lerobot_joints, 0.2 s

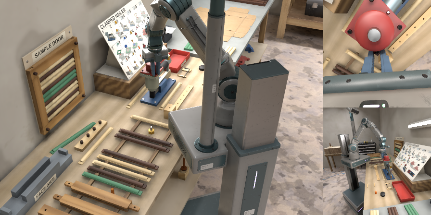R joints -70 32 -54 119 36 46 -9, 440 189 190, 0 0 -100, 5 -100 1, 13. Torso joints 533. Base. Camera -1114 654 1179, 77 -24 -59, -31 -95 -1
{"j1.pos": -69.7, "j2.pos": 32.1, "j3.pos": -53.6, "j4.pos": 119.4, "j5.pos": 36.0, "j6.pos": 46.2, "j7.pos": -8.8, "grip.pos": 12, "t1.pos": 532.6, "forward.pos": 0.0, "left.pos": 0.0, "turn_left.pos": 0.0}

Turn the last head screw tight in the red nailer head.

{"j1.pos": -64.0, "j2.pos": 28.5, "j3.pos": -46.0, "j4.pos": 119.5, "j5.pos": 29.5, "j6.pos": 43.7, "j7.pos": -32.0, "grip.pos": 12, "t1.pos": 532.3, "forward.pos": 0.0, "left.pos": 0.0, "turn_left.pos": 0.0}
